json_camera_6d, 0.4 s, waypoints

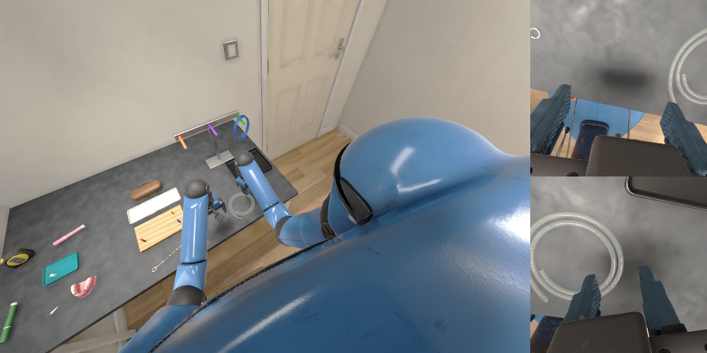R -84 62 891, 0 57 82, 57 -68 47, 42. L -224 171 762, 0 57 82, 80 -50 35, 94. Base. Camera 1602, 0 -57 -82
{"right": {"position": [-0.084, 0.062, 0.891], "rotation": [-0.822, -0.468, 0.324, 0.569, -0.676, 0.467], "gripper": 0.042}, "left": {"position": [-0.224, 0.171, 0.762], "rotation": [-0.605, -0.652, 0.456, 0.796, -0.496, 0.347], "gripper": 0.094}, "base": [0.000, 0.000, 0.000]}

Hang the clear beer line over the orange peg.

{"right": {"position": [-0.086, 0.098, 0.943], "rotation": [-0.822, -0.468, 0.324, 0.569, -0.676, 0.468], "gripper": 0.036}, "left": {"position": [-0.224, 0.171, 0.762], "rotation": [-0.605, -0.652, 0.456, 0.796, -0.496, 0.347], "gripper": 0.094}, "base": [0.000, 0.000, 0.000]}
